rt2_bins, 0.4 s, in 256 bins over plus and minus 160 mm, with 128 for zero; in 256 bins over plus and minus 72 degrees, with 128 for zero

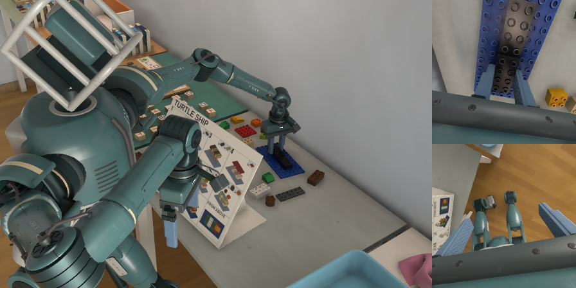R 330 -124 1112, 0 0 -100, 0 -100 0, 110. L 388 639 790, 0 0 -100, -76 -65 0, 31. Base. Camera 602 -789 1795, -24 79 -57, 95 30 1

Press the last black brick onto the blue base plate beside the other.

0 128 128 128 128 128 128 0 128 128 121 128 128 128 214 128 128 128
